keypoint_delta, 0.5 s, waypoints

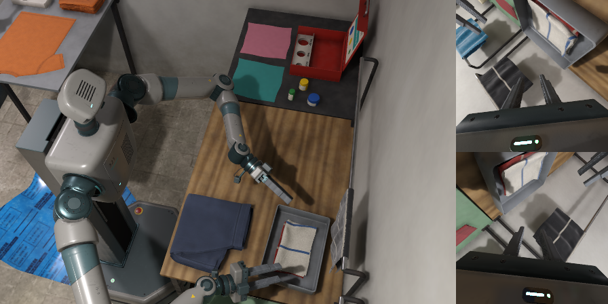R 134 1434 433, 93 25 28, 5 -82 58, 43. L 195 1433 712, 71 25 -65, 21 81 54, 43. Base. Camera 2436, -2 84 54, 100 2 0

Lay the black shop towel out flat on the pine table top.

R529501464519436521471453544 L544502525511436474458453474 B500500500
